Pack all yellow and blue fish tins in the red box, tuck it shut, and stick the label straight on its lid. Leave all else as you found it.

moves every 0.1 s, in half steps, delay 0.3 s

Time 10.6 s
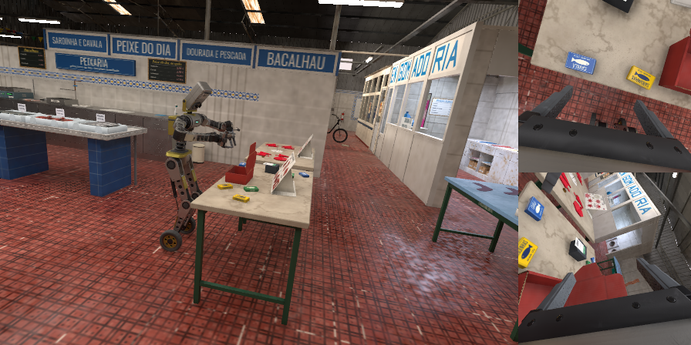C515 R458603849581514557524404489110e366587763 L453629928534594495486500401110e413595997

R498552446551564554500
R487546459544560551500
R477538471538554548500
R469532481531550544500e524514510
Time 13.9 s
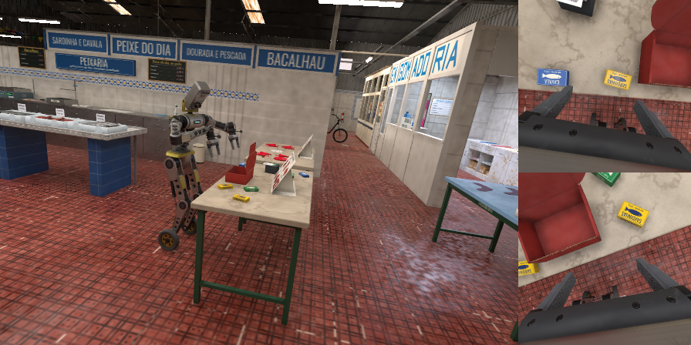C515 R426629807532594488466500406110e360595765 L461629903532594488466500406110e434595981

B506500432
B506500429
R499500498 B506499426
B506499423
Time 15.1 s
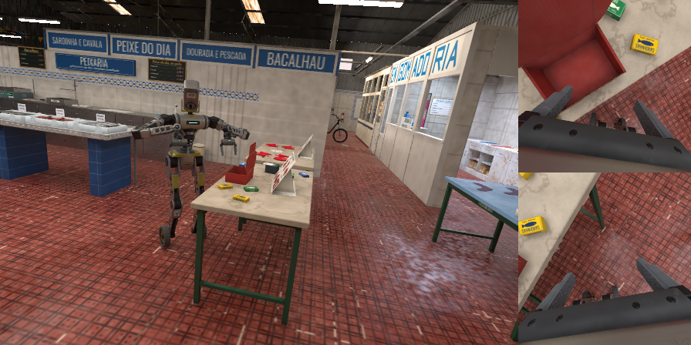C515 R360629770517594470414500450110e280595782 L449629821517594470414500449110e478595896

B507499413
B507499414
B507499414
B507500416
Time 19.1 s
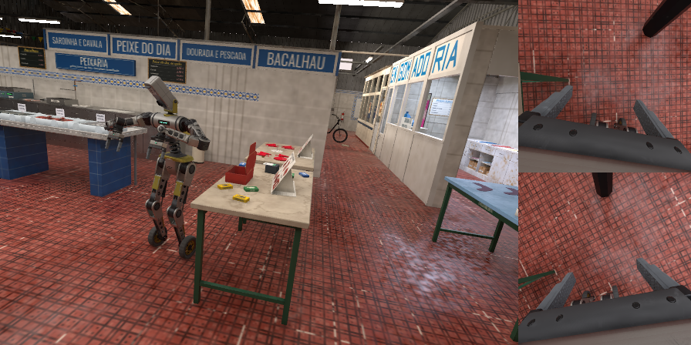C515 R241629762486594468409500540110e205595833 L335629720486594469409500541110e413595740

R502500499 B564502543
B566503545
L502500499 B568503546
B570503547
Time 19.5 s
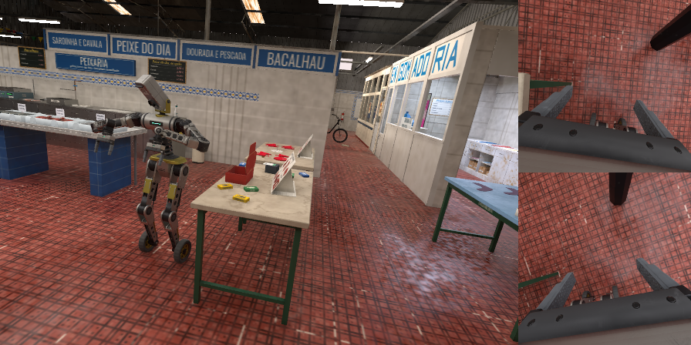C515 R242629727490594467404500529110e197595793 L340629697489594467404500529110e415595726

B572503548
B573503549
B574503550
B575504551
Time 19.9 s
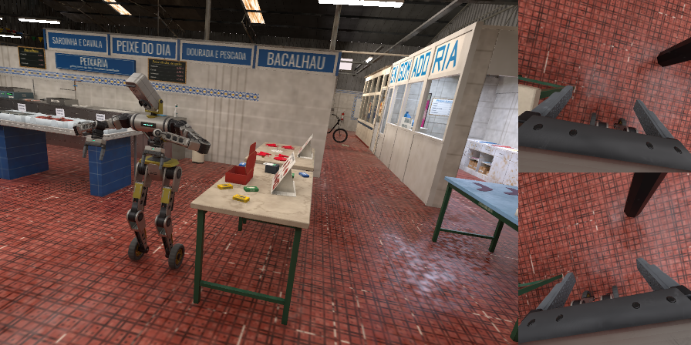C515 R248629687495594466401500515110e194595747 L349629671494594466401500516110e419594711

B576504552
B577504552
B577503552
B576503551
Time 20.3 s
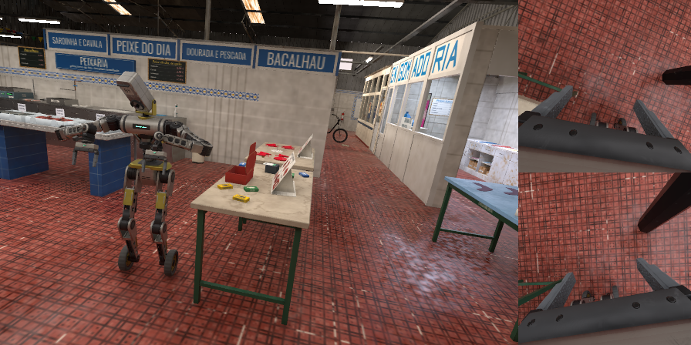C515 R258629651499594466400500502110e196595709 L361629649499594466400500502110e424594699

B576504551
B575504551
B574503550
B573503549
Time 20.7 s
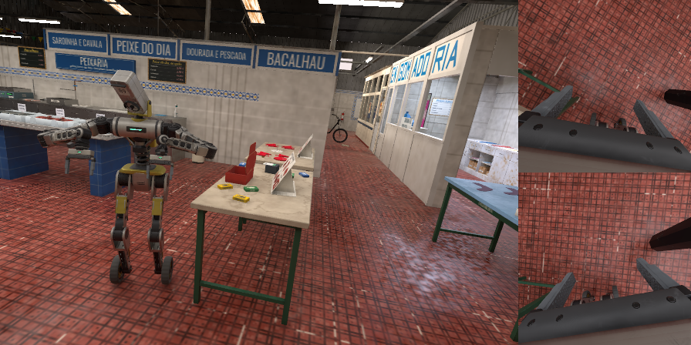C515 R277629611505594466401500486110e206595659 L378629625504594466401500487110e433594684

B572503549
B570503548
B568503546
B566503544
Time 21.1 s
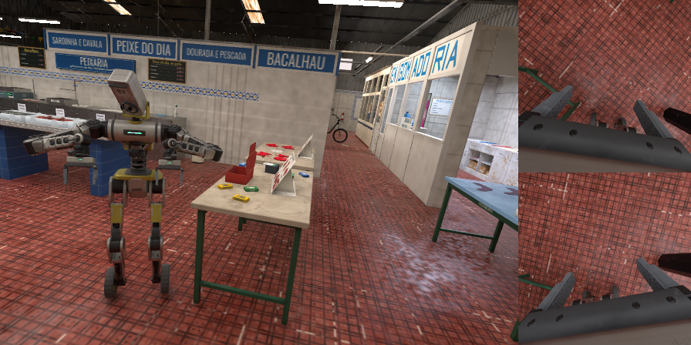C515 R303629571510594467405500470110e229595601 L401629602510594467404500470110e447594668

B564503543
B561502541
B558502540
L498500501 B555502538
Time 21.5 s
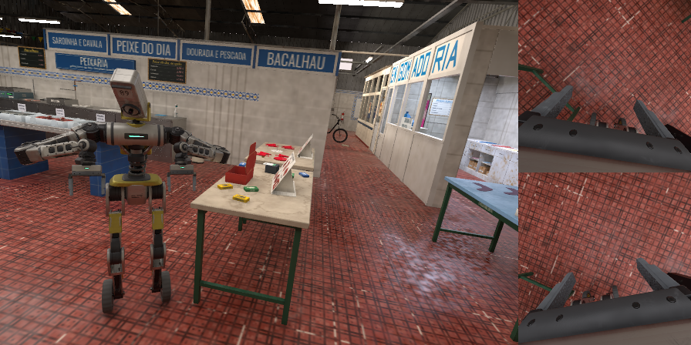C515 R329629543515594469410500457110e251595562 L422629586514594469409500458110e458594659

B553502535
B549501532
B545501530
R498500501 B541501529
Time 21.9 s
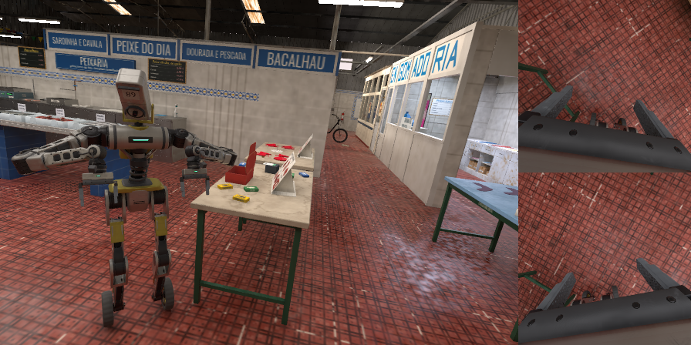C515 R351629525518594471414500448110e269595539 L439629577517594470414500449110e466594653

B538501526
B534501523
B530500520
B526500517
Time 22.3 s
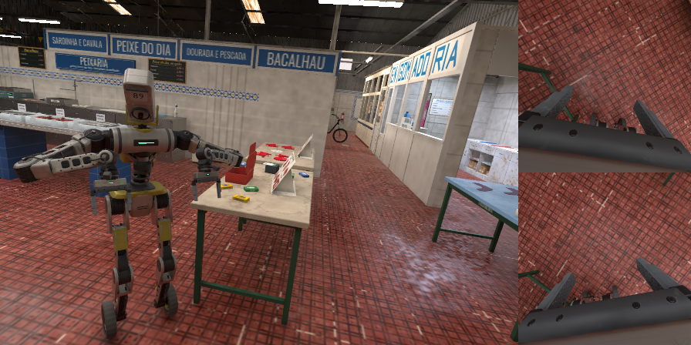C515 R374629508521594472420500440110e294595512 L456629570520594472420499441110e478595647

R498500501 B521500514
L499500498 B517500511
B513500509
B508500506
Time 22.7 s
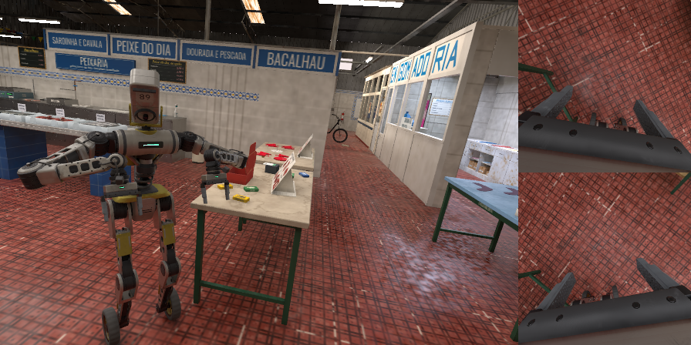C515 R386629501522594473423500436110e304595502 L465629566521594473422500437110e482595645

B503500503
R498498501 B502500501
B505500503
B510500506
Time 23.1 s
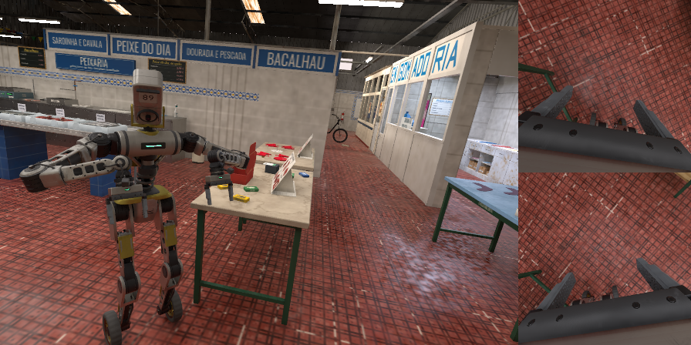C515 R392629498522594474424500435110e311595496 L469629565522594474424500435110e485595644

B515500510
B520501513
B524501516
B528500518
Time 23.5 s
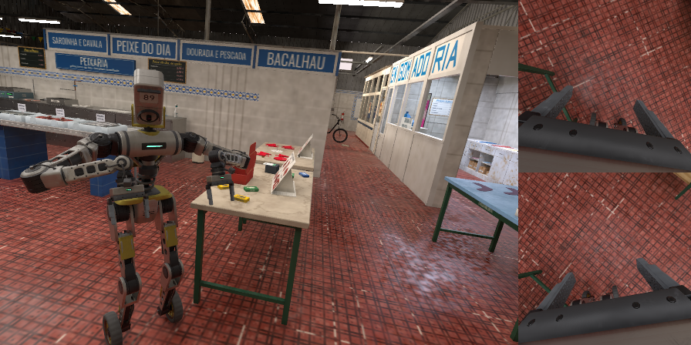C515 R396629496523594474425500433110e315595492 L472629564523594474425500434110e487595643

B531500521
L500500500 B535501524
R503500501 B540501526
B544501529
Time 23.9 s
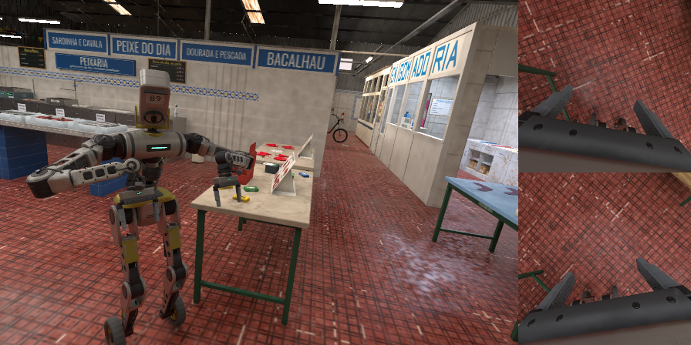C515 R409629489524594476429500429110e330595481 L482629561524594475429500430110e493595641

B547501532
L501500502 B550502534
B554502536
B557502538
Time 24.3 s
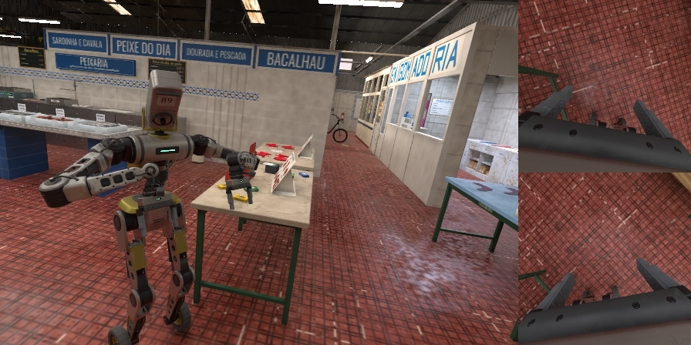C515 R429629481526594477434500424110e347595470 L497629558526594477434500425110e499595639

B560502540
B563502541
B565503543
B567503545
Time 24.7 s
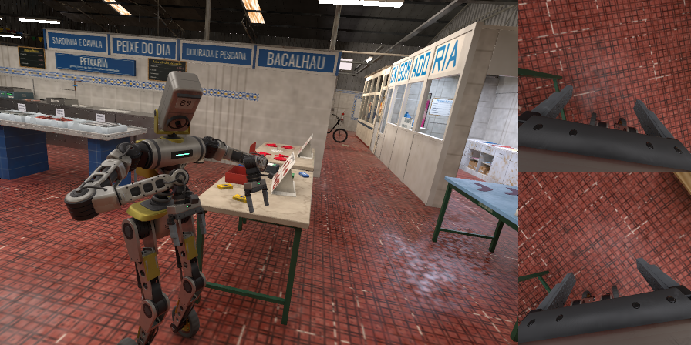C515 R459629472528594480443500418110e378595452 L518629557528594480443500418110e511594637

B569503546
B571503547
B573503549
B574503550
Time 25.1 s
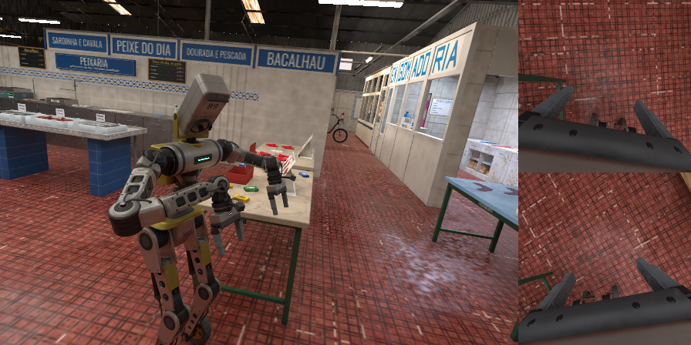C515 R497629466531594484454500411110e418595435 L543629557530594484454500411110e526595636

B575503550
B576504550
B576504551
R501500502 B576504551
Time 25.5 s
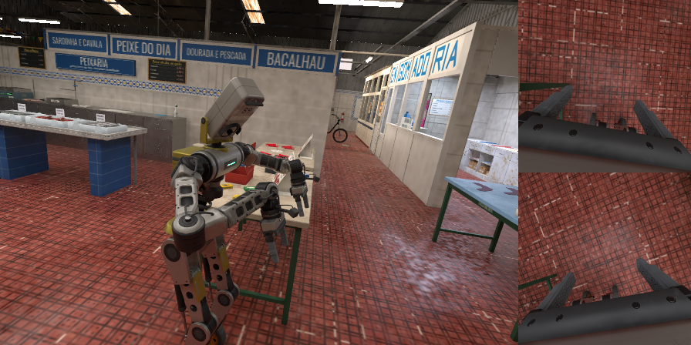C515 R544629465533594490470500405110e477595421 L575629563533594489469500405110e547594638

B576503551
B576503550
B576503550
B575504550
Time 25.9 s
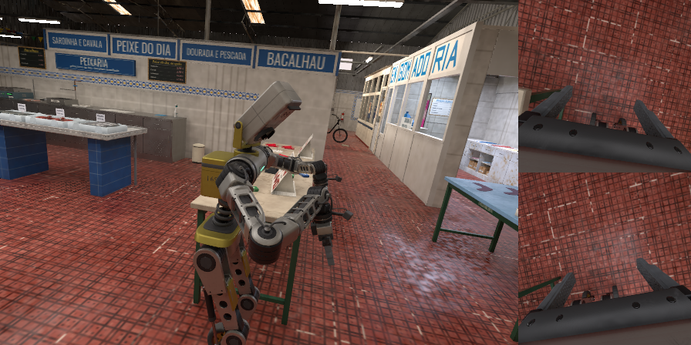C515 R582629470534594494483500401110e515595417 L600629571534594493482500402110e560594641

B573504549
B572503548
B570503547
B568503546
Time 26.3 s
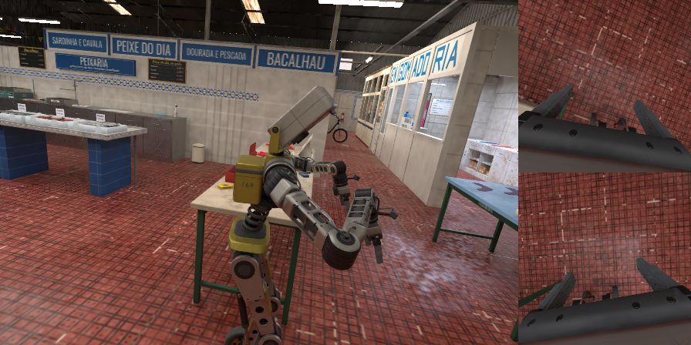C515 R624629481534594499498500400110e566595419 L626629584534594499497500400110e576594647

B566503544
B564502542
B562502541
B559502539
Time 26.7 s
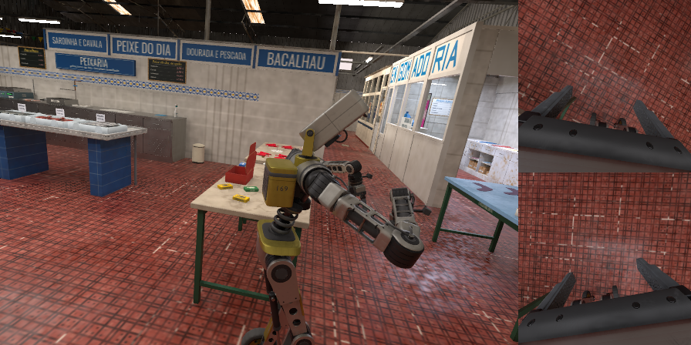C515 R664629500534594505513500401110e622595431 L651629601534594504513500401110e593594658

B555502537
B552502535
B549501533
B546501530
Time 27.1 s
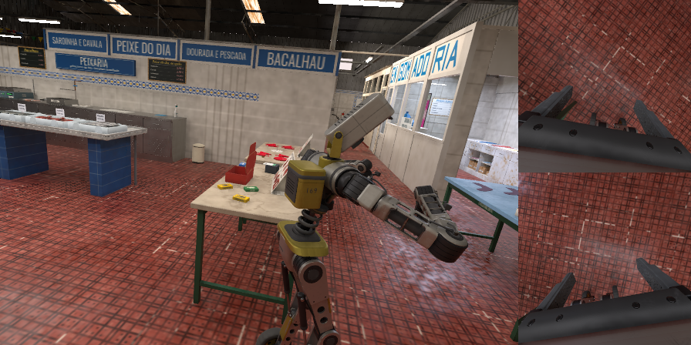C515 R693629518533594509525500403110e660595445 L668629617533594508524500403110e604594666

B542501528
B538501525
L500500500 B533501523
R499500498 B529500520
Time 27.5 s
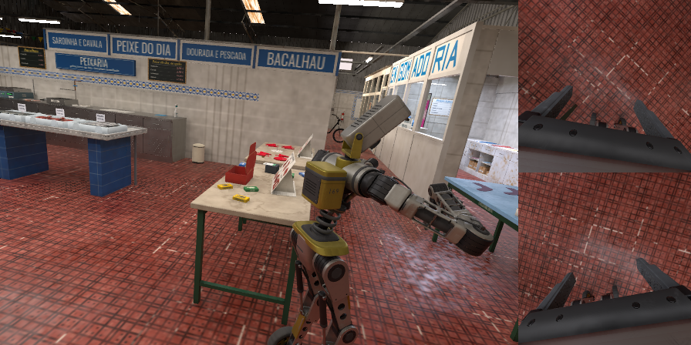C515 R712629532532594511533500406110e681595455 L678629629533594511532500405110e610594672

B525500517
B521500514
R499500498 B517500511
L499500498 B513500508
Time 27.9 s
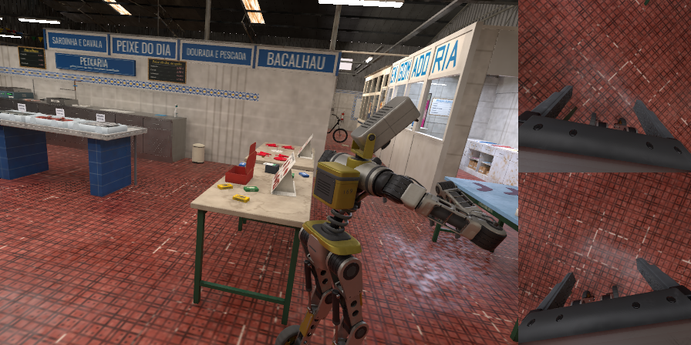C515 R725629545532594513539500408110e701595466 L686629639532594513539500408110e615595678

B508500505
hold
hold
hold
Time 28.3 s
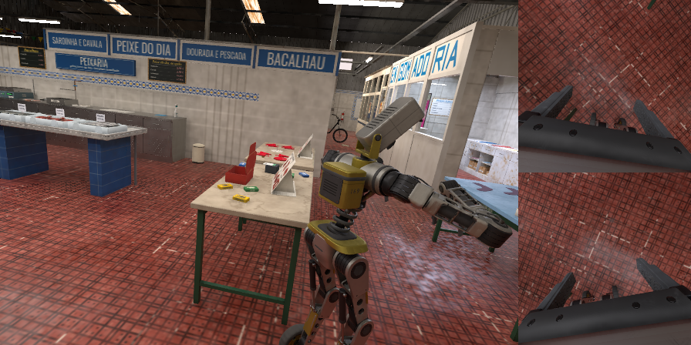C515 R732629551531594514542500409110e712595473 L690629644531594514541500409110e618595681

hold
hold
B502500502
B507500509
B515500520
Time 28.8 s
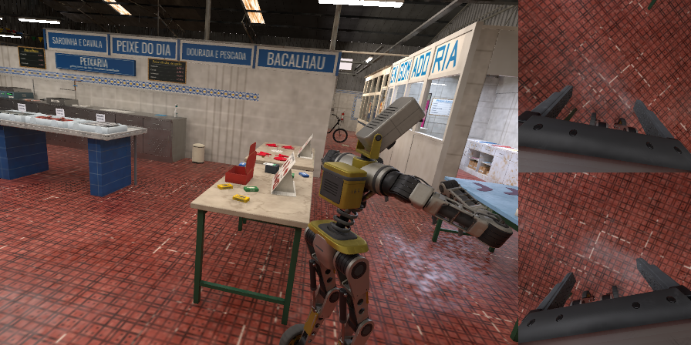C515 R732629551531594515542500409110e712595473 L689629644531594514541500409110e618595681

B523501531
R502502503 L501502502 B532501542
B539502551
L499502503 B545502559
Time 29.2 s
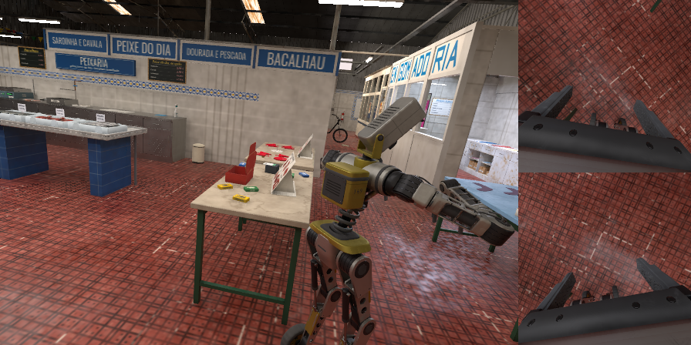C515 R736629557531594516545500411110e717595477 L689629649531594515545500411110e617595682

R501500502 B550503566
B554504572
B557504577
R499500503 B559504579
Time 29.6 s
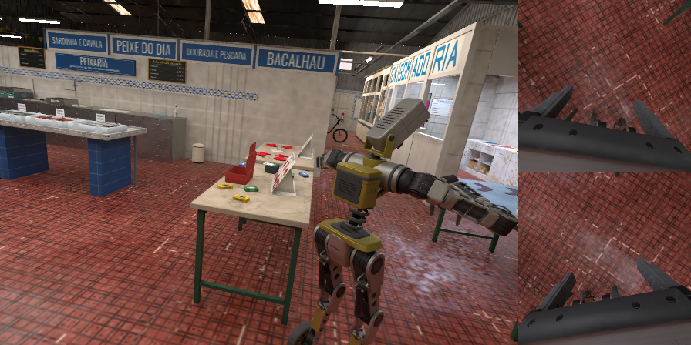C515 R751629590527594521561500421110e749595509 L688629671528594521561500421110e610595691

B560504580
B559505579
L498500501 B557505576
B554504572
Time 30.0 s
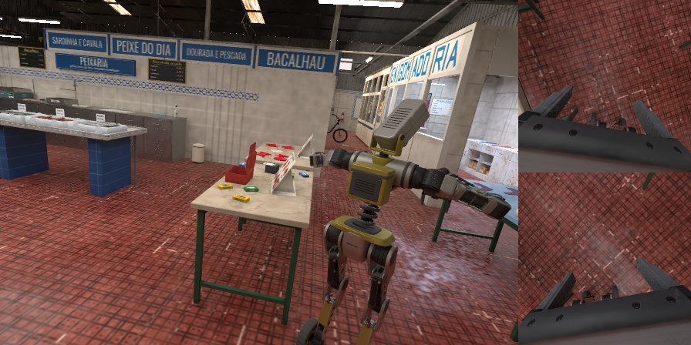C515 R760629628522594526576500435110e771595542 L682629694523594526576500435110e603595697

B550503567
B545502561
B539502552
B532501543
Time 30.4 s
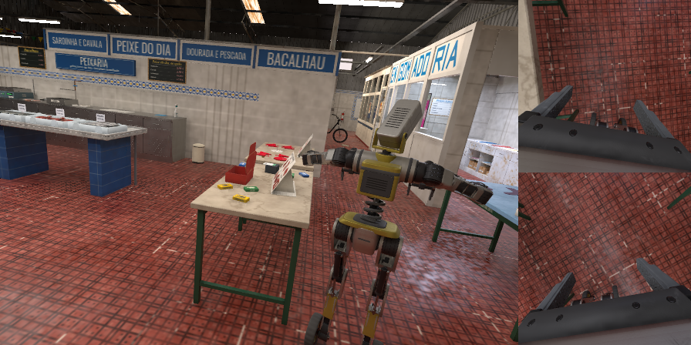C515 R760629675515594531590500456110e794595602 L668629720516594530589500455110e589595704

R501498497 L502498499 B525501533
B516500522
B508500510
R501500497 L501500497 B504500503
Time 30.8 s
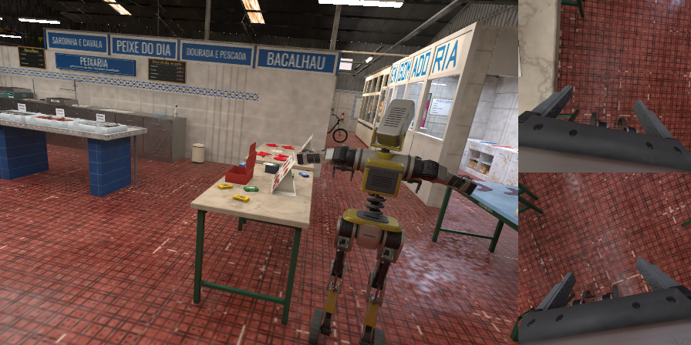C515 R755629700511594532595500468110e799595632 L658629733512594532595499468110e582595706

B507500500
B514500501
R501502502 B522500503
B529500504
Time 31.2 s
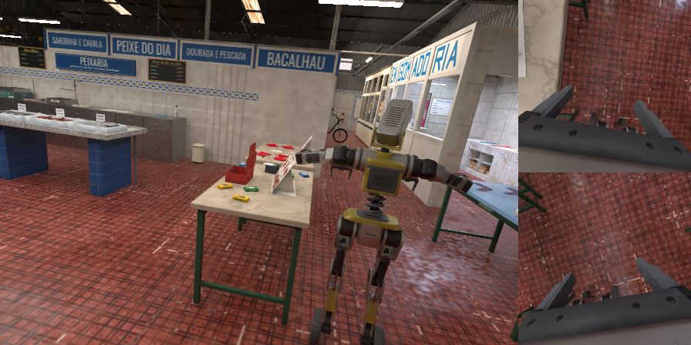C515 R755629704510594533595500470110e799595637 L657629735511594533595500470110e582595707

B535500504
L501500502 B540500505
B546500506
B552500506
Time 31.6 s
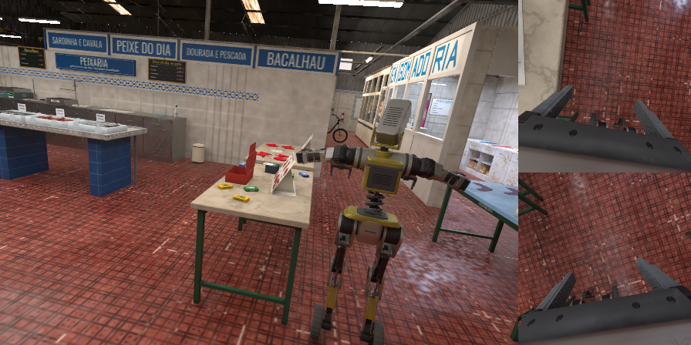C515 R758629716510594533596500471110e803595649 L660629746511594533596500470110e585595717

B556500506
B560501507
B564501508
B567501508
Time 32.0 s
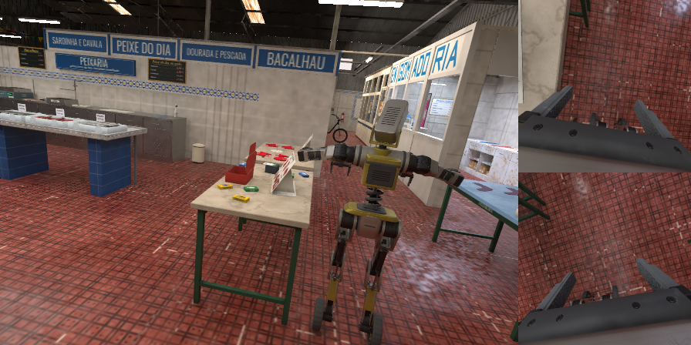C515 R762629735510594533596500472110e807595666 L664629764510594533596500472110e588595731

B570500508
B572500509
B573500509
B573501509
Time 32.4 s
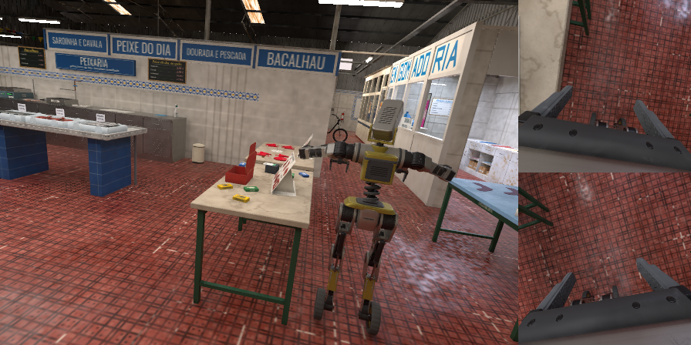C515 R767629764509594533597500475110e814595695 L668629790509594533597500474110e594595755

B573501509
B572501509
B571500508
B569500508
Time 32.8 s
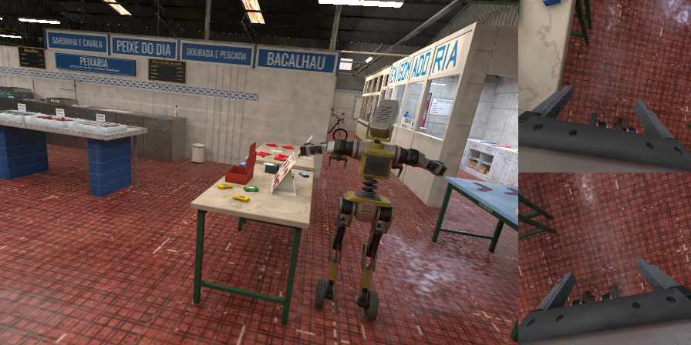C515 R773629796508594534597500477110e821595728 L673629820508594533597500477110e599595783

B567501508
B564501508
B560500507
B555500506
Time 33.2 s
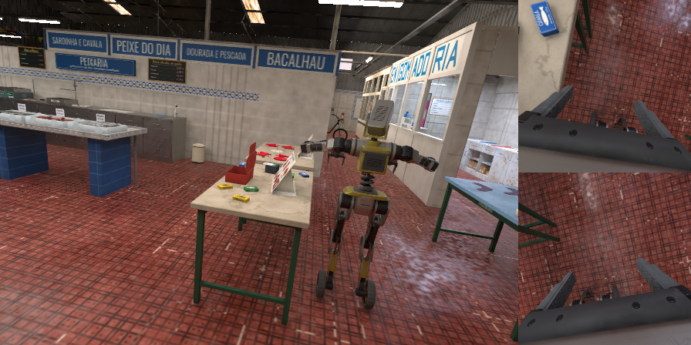C515 R777629828507594534598500480110e827595761 L677629849508594533598500479110e604595810

B550500506
R499498498 B545500506
B539500505
B533500504
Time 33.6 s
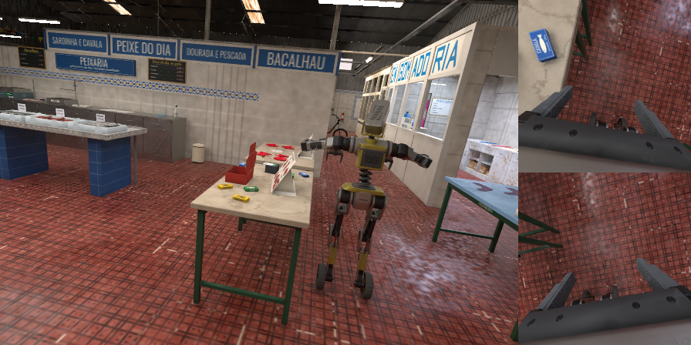C515 R780629854506594534598500482110e832595790 L680629873507594534598500481110e608595834

B526500503
B520500502
B513500501
B507500501
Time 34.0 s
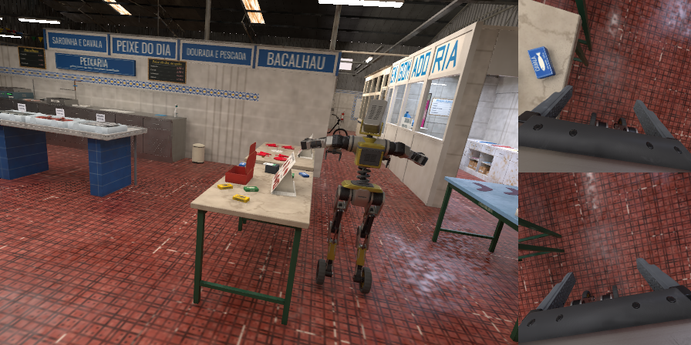C515 R782629871506594534599500483110e835595809 L681629889506594534598500483110e610595849

hold
hold
hold
hold
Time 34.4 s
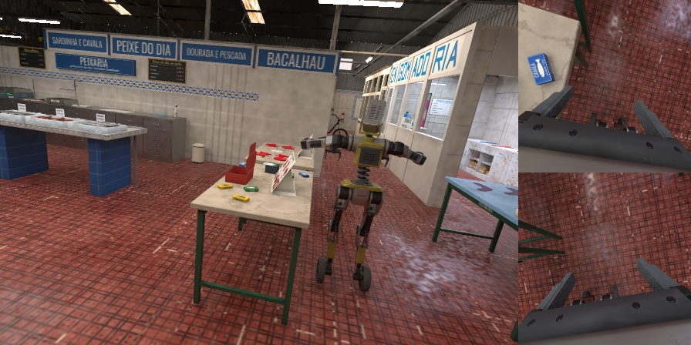C515 R782629876506594534599500483110e836595815 L681629893506594534599500483110e611595855

R500464500500500500495 L469518526493490499495
R502426499500500500490 L438534553487480498490
R500408500 L424542565485476497500
R500410500500500500495e501444522 L426542560484476500497
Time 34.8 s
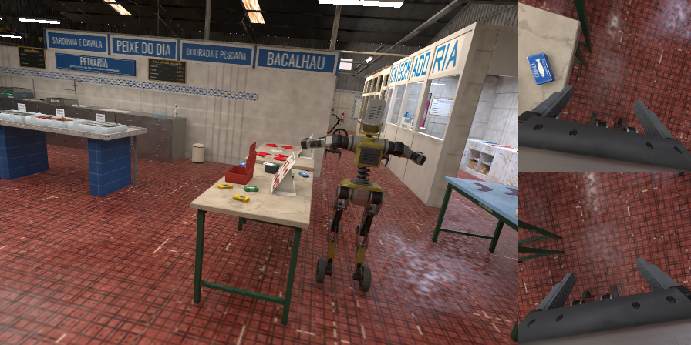C515 R783626875506594534599500483105e836594816 L679630895505595532599499486108e610595854

R502412499e504422516 L423542552484476500500
R503418498498502501500e503422510 L419542540486476499500
R502448499e502452503 L415540529486474499500
R500482500 L412540519486476499500
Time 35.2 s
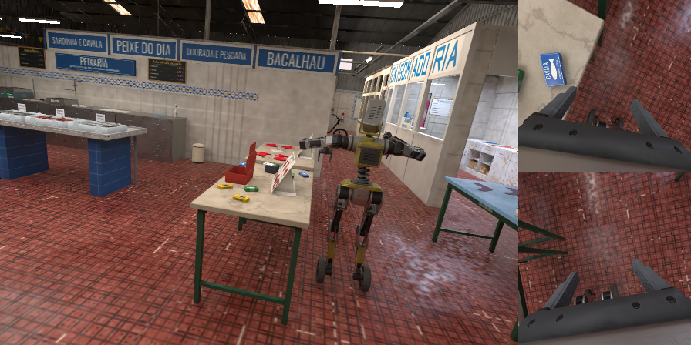C515 R783609875506594535599500484095e835587820 L665638907502597522600498501097e607595851

L408542508486476499500
L405540498486476499500
L407538492486476499500
L415534492486478499500
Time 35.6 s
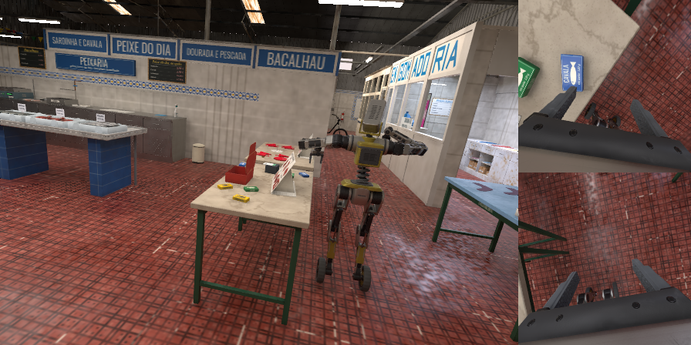C515 R783600875505594534598500483095e836576821 L647647912500599511598498520097e605594848

L444522494491486500500
L476510497
L493502499498498501500
hold
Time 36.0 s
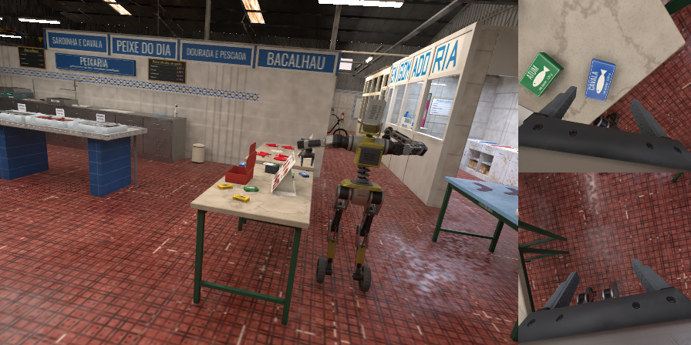C515 R783600875505594534599501483095e836576821 L628655911500600501593500536097e601594844

L500500500500500500500
hold
L502506499
L499532498500504500500
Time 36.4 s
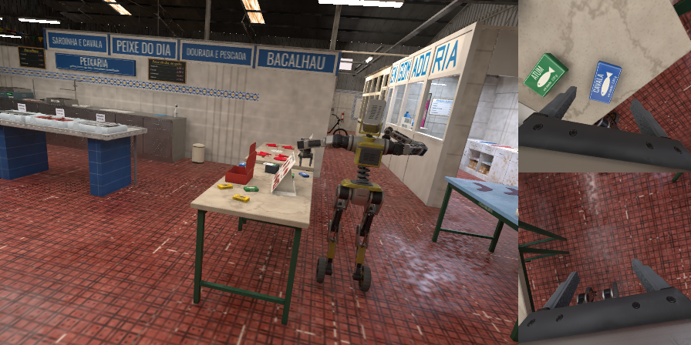C515 R783600875505594534599500483095e836576821 L626656911500600500593500537097e601594843

L497560499500506500500
L497572499500506500500
L499570498
L499566498
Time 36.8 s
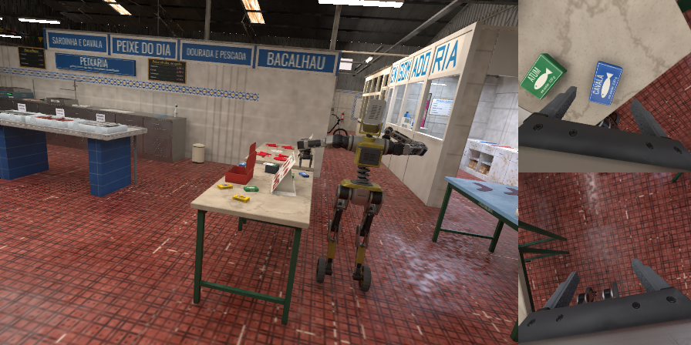C515 R783600875505594534599501483095e836576821 L626660910500600500593500536097e601595843

L500560500e512518505
L500538500e507508505
hold
hold
